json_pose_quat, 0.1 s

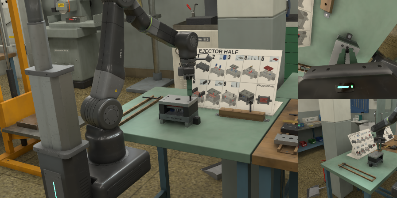R 464 -154 144, 0 0 -100, -87 -49 0, 11. Base. Camera -932 -913 652, 78 54 -31, 55 -83 -8
{"arm": {"position": [0.464, -0.154, 0.144], "rotation": [0.002, 0.863, -0.505, -0.001], "gripper": 0.011}, "base": [0.000, 0.000, 0.000]}

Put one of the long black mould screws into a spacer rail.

{"arm": {"position": [0.464, -0.154, 0.139], "gripper": 0.000}}
